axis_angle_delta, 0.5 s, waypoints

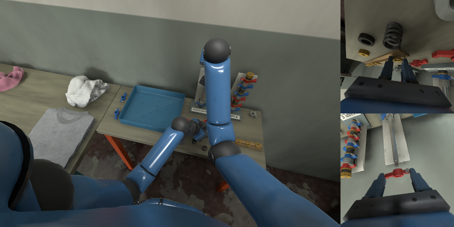R 691 -25 320, 71 -4 -71, 6 100 0, 67. L 525 -77 28, 39 -59 -71, 83 55 0, 25. Base. Camera 100 17 756, 56 13 -82, 23 -97 0

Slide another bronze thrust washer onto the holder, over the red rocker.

right position: 0.0 0.0 -2.3; rotation: -0.18 0.60 0.78 0.4; gripper: 5.9
left position: 0.0 0.1 1.3; rotation: 0.21 -0.52 0.83 0.1; gripper: 1.7
base: 0.0 0.0 0.0
